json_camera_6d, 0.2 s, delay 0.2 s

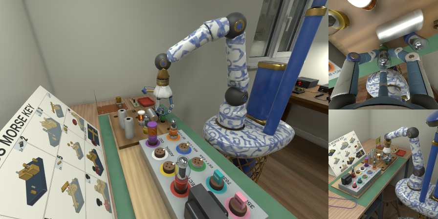R -8 14 768, -1 89 45, 50 -39 77, 22, tips 0 -18 145, 18 11 145, -16 9 146. Base. Camera 434, 1 -90 -44
{"arm": {"position": [-0.008, 0.014, 0.768], "rotation": [-0.863, -0.235, 0.447, 0.505, -0.386, 0.772], "gripper": 0.022, "thumb": [0.000, -0.018, 0.145], "index": [0.018, 0.011, 0.145], "middle": [-0.016, 0.009, 0.146]}, "base": [0.000, 0.000, 0.000]}

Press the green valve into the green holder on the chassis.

{"arm": {"position": [-0.001, -0.048, 0.715], "rotation": [-0.992, -0.060, 0.109, 0.124, -0.448, 0.885], "gripper": 0.032, "thumb": [0.000, 0.016, 0.121], "index": [-0.023, -0.013, 0.107], "middle": [0.025, -0.014, 0.107]}, "base": [0.000, 0.000, 0.000]}
